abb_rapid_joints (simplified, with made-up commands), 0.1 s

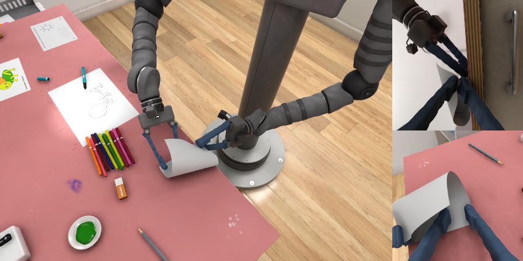R joints 26 33 -45 92 -131 46 -38, 591 -73 20, 47 64 -61, 81 -59 0, 28. L joints 5 15 -56 78 -116 -49 -129, 496 -27 21, 87 -44 22, 31 16 -94, 1. Camera 842 165 696, -48 -29 -83, -53 85 1
T_ROB_R: MoveAbsJ [26.2,32.9,-45.4,91.9,-130.5,45.9,-37.7], v10, fine, tool0;
T_ROB_R: g_MoveTo 27.8;
T_ROB_L: MoveAbsJ [5.1,15.1,-56.4,77.5,-116.0,-48.9,-129.0], v10, fine, tool0;
T_ROB_L: g_MoveTo 0.5;

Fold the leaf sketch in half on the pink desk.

T_ROB_R: MoveAbsJ [26.0,34.7,-45.0,94.0,-130.5,46.9,-36.9], v100, fine, tool0;
T_ROB_L: MoveAbsJ [5.1,15.1,-56.4,77.2,-115.9,-48.8,-128.9], v30, fine, tool0;
T_ROB_L: g_MoveTo 0.0;
